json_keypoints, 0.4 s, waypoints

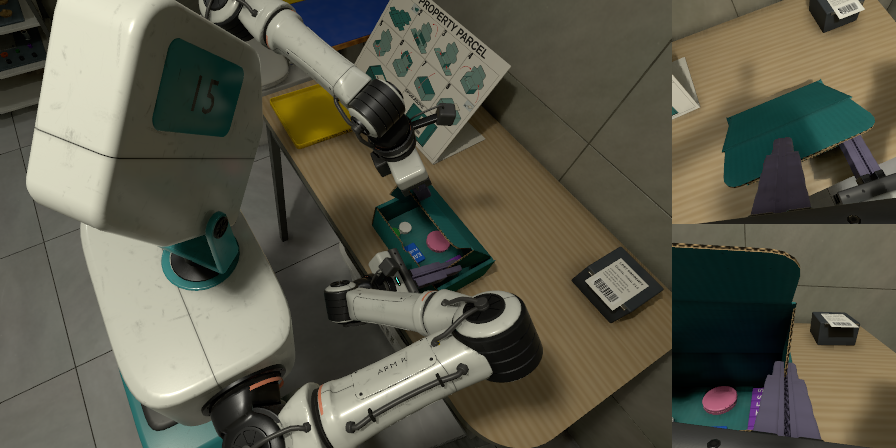R 501 -110 115, 96 -8 -26, -11 -99 -9, 2. L 475 8 249, 45 -12 -88, -26 -97 0, 0. Base. Camera 73 -311 891, 30 44 -85, 87 -49 5
{"right": {"points": [385.5, -100.2, 145.6, 502.3, -99.5, 115.9, 499.9, -121.2, 113.9]}, "left": {"points": [420.8, 22.2, 355.4, 472.4, -1.9, 249.4, 477.6, 17.4, 249.4]}, "base": [0.0, 0.0, 0.000]}

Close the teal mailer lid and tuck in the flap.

{"right": {"points": [386.1, -99.6, 146.2, 502.5, -99.9, 115.4, 500.3, -119.9, 113.6]}, "left": {"points": [410.5, 18.8, 299.5, 459.0, -4.3, 191.7, 464.1, 15.1, 191.7]}, "base": [0.1, 0.0, 0.000]}
